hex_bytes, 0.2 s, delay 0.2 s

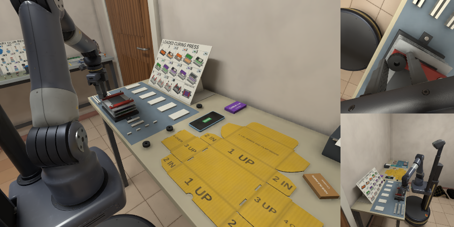R -366 359 825, 0 100 -1, 12 1 99, 33. Base. Camera 445, -4 51 86, 100 7 0

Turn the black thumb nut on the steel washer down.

8007FF8007E980126AB37800800800
